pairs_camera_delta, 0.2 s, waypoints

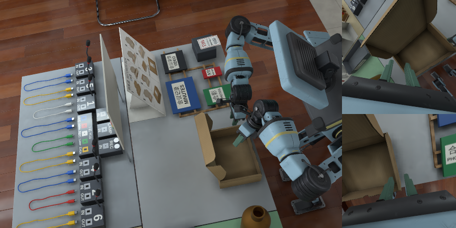R 290 27 1769, -3 56 83, -17 -82 55, 28. L 275 111 1544, -35 63 70, 66 -36 65, 31. Base. Camera 2407, -10 -55 -83

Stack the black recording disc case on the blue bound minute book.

R: position x=-6 y=-57 z=-23 rotation rx=+0.0 ry=+0.0 rz=-0.1 | L: position x=+25 y=+7 z=+6 rotation rx=+6.4 ry=-6.7 rz=-19.2
